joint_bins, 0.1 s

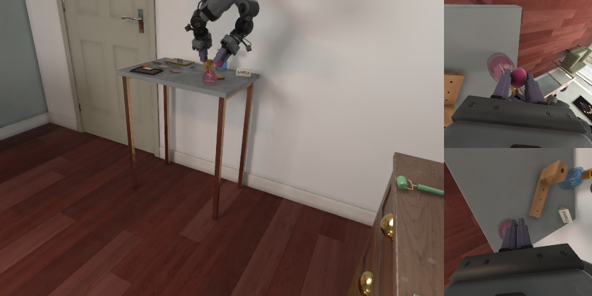R joints 61 24 -118 115 -26 -48 -158, 274 29 925, 23 40 -89, 71 55 44, 6. L joints 70 -5 -118 57 -68 34 -84, 330 -32 921, -61 -10 -79, -65 -51 56, 32. Torso joints 600. Base. Camera -155 -1472 1245, 31 83 -46, 95 -32 6

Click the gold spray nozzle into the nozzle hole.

128 128 127 128 130 127 127 1 128 128 128 129 128 128 129 61 128 128 128 128
